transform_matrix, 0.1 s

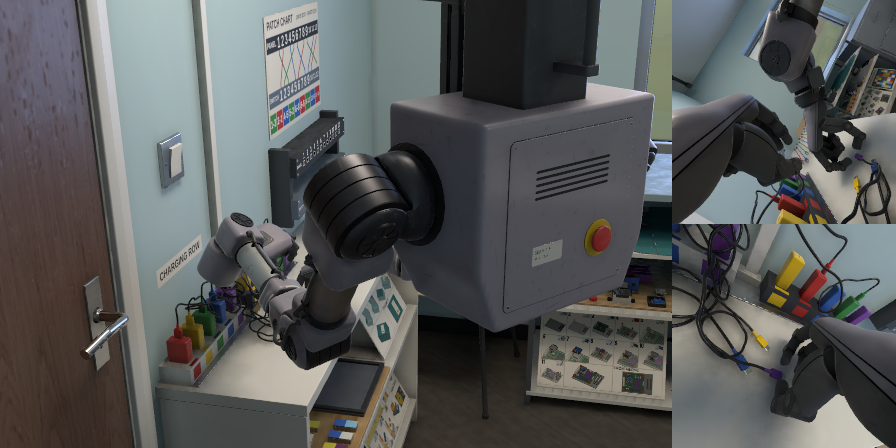R 696 -110 5, 2 1 -100, 95 31 2, 10, tips 16 29 109, 22 64 109, 5 43 74, -11 40 66, -27 38 59. L 672 -15 142, 58 -46 -67, -3 81 -58, 22, tips 20 -29 124, 22 -65 125, 5 -66 125, -11 -32 67, -26 -32 61. Base. Camera -713 730 785, 79 -50 -34, -54 -84 -3
right matrix: -0.306 0.952 0.023 0.696 0.952 0.306 0.009 -0.110 0.001 0.025 -1.000 0.005; gripper: 0.010; thumb: 0.016 0.029 0.109; index: 0.022 0.064 0.109; middle: 0.005 0.043 0.074; ring: -0.011 0.040 0.066; little: -0.027 0.038 0.059
left matrix: -0.817 -0.028 0.577 0.672 -0.354 0.813 -0.462 -0.015 -0.456 -0.582 -0.674 0.142; gripper: 0.022; thumb: 0.020 -0.029 0.124; index: 0.022 -0.065 0.125; middle: 0.005 -0.066 0.125; ring: -0.011 -0.032 0.067; little: -0.026 -0.032 0.061
base: 0.000 0.000 0.000

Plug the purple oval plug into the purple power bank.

right matrix: -0.305 0.952 0.024 0.696 0.952 0.305 0.010 -0.110 0.002 0.026 -1.000 -0.002; thumb: 0.016 0.029 0.108; ring: -0.011 0.040 0.065
left matrix: -0.817 -0.028 0.576 0.672 -0.354 0.813 -0.462 -0.015 -0.455 -0.582 -0.674 0.142; gripper: 0.021; thumb: 0.021 -0.029 0.124; ring: -0.011 -0.033 0.067; little: -0.026 -0.033 0.060
